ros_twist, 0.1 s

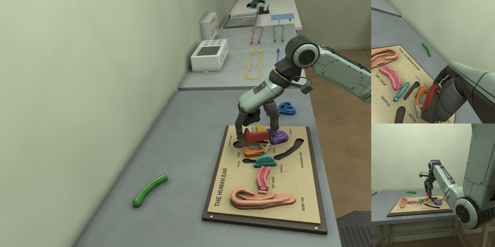R 533 102 91, 0 -3 -100, 99 13 0, 49, tips 19 10 149, 19 102 150, 8 53 76, -13 51 68. Camera 547 853 583, 22 -84 -50, -97 -17 -14

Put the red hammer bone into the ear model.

twist: {linear: {x: 0.009, y: 0.136, z: -0.073}, angular: {x: 0.01, y: 0.03, z: -0.31}}
gripper: {position: 0.034}
thumb: {thumb_x: 0.000, thumb_y: 0.000, thumb_z: 0.000}
index: {index_x: 0.000, index_y: 0.000, index_z: 0.000}
middle: {middle_x: 0.000, middle_y: 0.000, middle_z: 0.000}
ring: {ring_x: 0.000, ring_y: 0.000, ring_z: 0.000}
